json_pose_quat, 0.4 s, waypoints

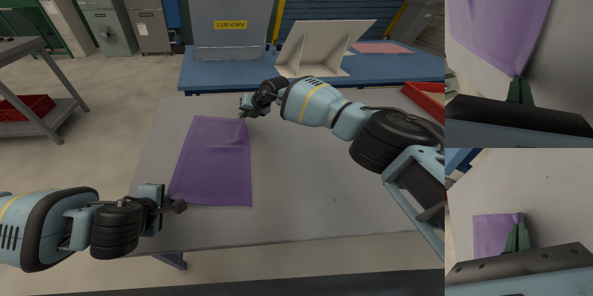R 766 -124 59, 48 33 -82, 1 -93 -36, 3. L 416 154 22, 60 -7 -80, -79 8 -60, 3. Base. Head -3 48. Camera 203 -4 480, 67 -3 -74, -5 -100 0
{"right": {"position": [0.766, -0.124, 0.059], "rotation": [0.181, -0.952, 0.039, -0.242], "gripper": 0.003}, "left": {"position": [0.416, 0.154, 0.022], "rotation": [0.210, -0.634, 0.704, -0.240], "gripper": 0.003}, "base": [0.000, 0.000, 0.000], "head": [-0.052, 0.840]}

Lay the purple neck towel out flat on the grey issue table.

{"right": {"position": [0.773, -0.143, 0.038], "rotation": [0.256, -0.935, 0.058, -0.240], "gripper": 0.002}, "left": {"position": [0.417, 0.154, 0.021], "rotation": [0.209, -0.634, 0.705, -0.239]}, "head": [-0.062, 0.840]}
